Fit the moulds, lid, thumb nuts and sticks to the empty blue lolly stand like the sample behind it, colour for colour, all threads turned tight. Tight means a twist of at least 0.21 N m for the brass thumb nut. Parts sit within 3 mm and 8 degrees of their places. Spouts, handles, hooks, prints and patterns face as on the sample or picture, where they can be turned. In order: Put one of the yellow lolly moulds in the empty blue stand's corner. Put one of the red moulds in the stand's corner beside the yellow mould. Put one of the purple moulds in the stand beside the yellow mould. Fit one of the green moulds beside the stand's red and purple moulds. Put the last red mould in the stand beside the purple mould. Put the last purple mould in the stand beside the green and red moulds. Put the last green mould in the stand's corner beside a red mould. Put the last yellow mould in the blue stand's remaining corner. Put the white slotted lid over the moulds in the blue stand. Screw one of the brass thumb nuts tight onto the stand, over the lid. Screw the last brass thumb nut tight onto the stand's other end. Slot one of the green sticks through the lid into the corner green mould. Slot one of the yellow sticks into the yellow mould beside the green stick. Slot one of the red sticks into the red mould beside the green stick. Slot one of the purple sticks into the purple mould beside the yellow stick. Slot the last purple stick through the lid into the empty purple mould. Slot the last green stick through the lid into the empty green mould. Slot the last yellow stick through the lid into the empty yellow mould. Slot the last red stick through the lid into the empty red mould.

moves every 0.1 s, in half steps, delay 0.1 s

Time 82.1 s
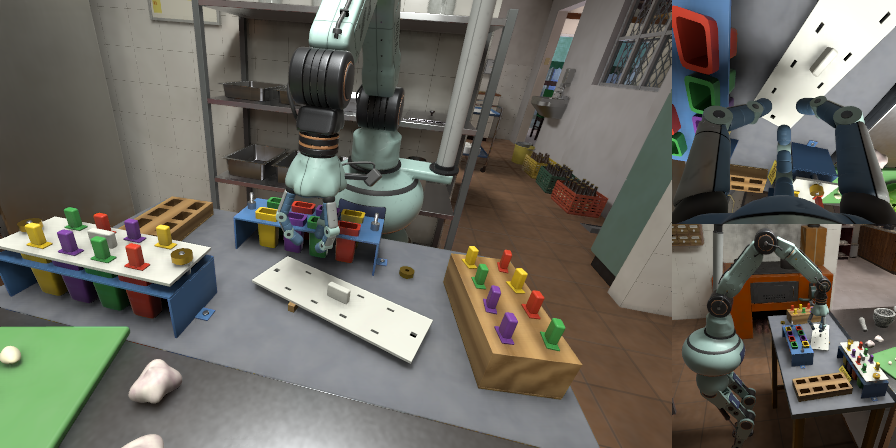C527 R498570365500600501455501411031t500476646i521512645m480512645e517456432

R548534449498512498500t500505499i494497498m506497498
R528536469t500496501i504503502m495503502
R512534487498502500500t500496501
R502520498i505503502
Rt500498501m498501501
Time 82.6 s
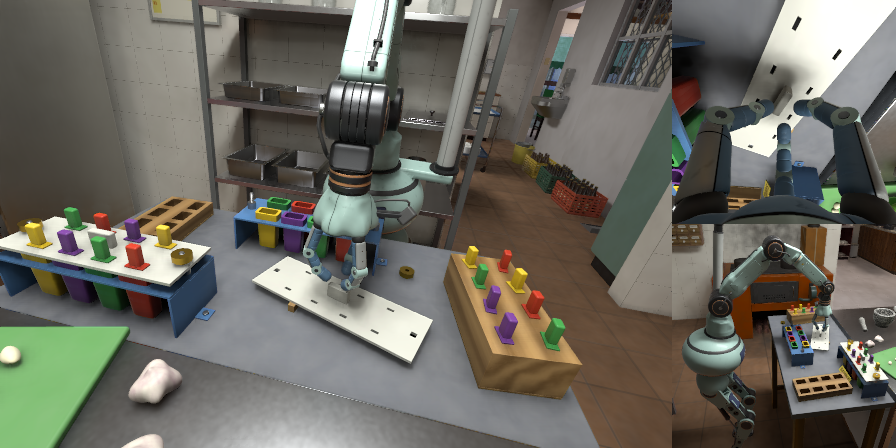C527 R508580354500600501447501415031t500476646i520512646m480512646e520465422

hold
hold
R500512500
R498524500t500505500i497498500m504498500
R498530500
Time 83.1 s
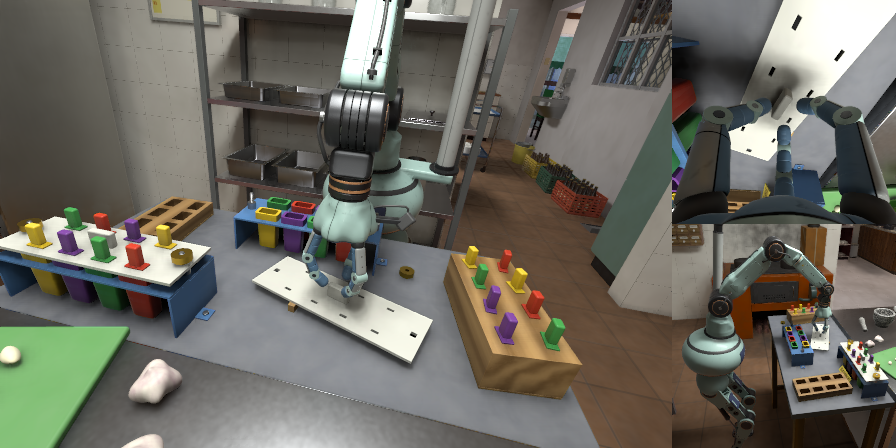C527 R508581354500600500447500415034t500475647i522513646m479512646e520465422

R500528498t500505500i497498500m504498500
R500518500t500505500i496498500m504498500
Rt500505500m504498500
Rt500505500i496498500m504497500
Rt500503500i496498500m504497500
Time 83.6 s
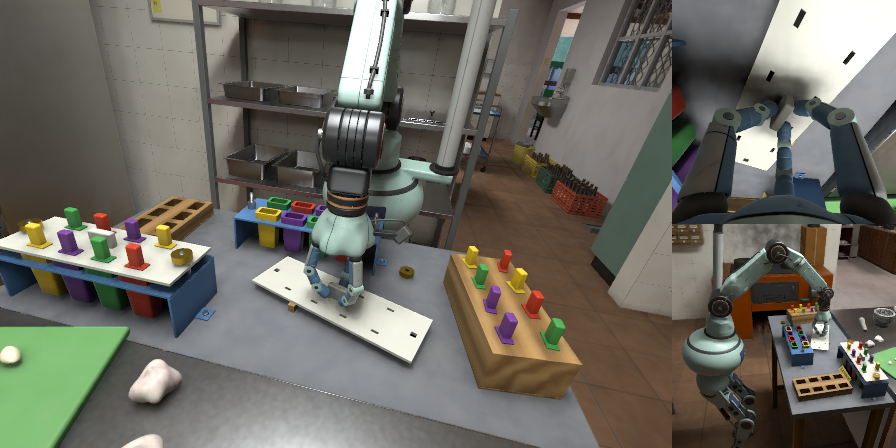C527 R508586354500600500447500415019t500484647i516510646m485509647e520468420

Rt500500499i496497500m500499500
Ri496497500
Rt500500499i496497500m499500499
Ri495497500
R500498500i498498499m502499499
R500484500t500509496i491494494m511494495
R500466500t500516492i483489487m519489489
